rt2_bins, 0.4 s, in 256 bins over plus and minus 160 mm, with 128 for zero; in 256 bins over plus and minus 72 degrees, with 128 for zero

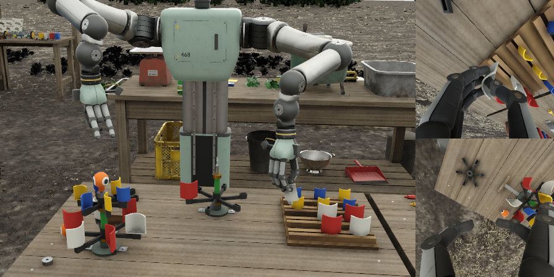R 554 -290 1131, -1 -1 -100, 81 59 -1, 36, tips 0 -27 129, 23 99 133, 0 26 131, -23 102 129. L 593 305 983, 18 4 -98, -63 77 -8, 0, tips 0 7 143, 23 0 144, 0 -8 147, -23 -2 144. Base. Camera 1872 167 1550, -95 -7 -31, -8 100 1

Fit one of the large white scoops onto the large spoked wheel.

0 128 128 128 128 128 128 183 128 128 128 128 128 128 128 128 128 128 128 128 125 97 132 139 138 62 255 128 129 129 128 128 128 128 128 128 128 128 128 128 128 128
